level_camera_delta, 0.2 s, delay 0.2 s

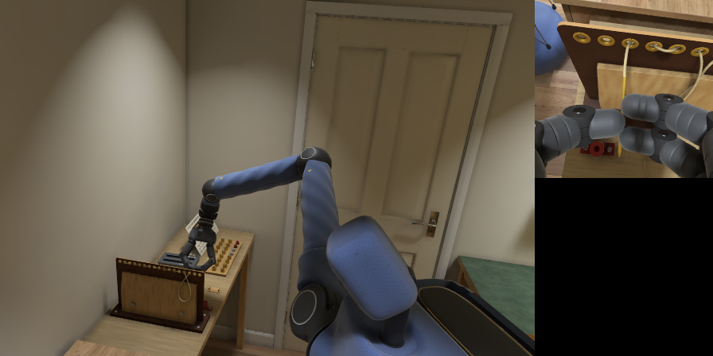R -222 875 1332, -13 81 -56, -99 -5 16, 0, tips 0 -11 158, 15 7 160, -15 7 160. Base. Camera 1073, 2 33 94, 100 -7 0

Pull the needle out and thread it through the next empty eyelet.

R522461578532479524500t500504497i500496498m500496498 B500500500
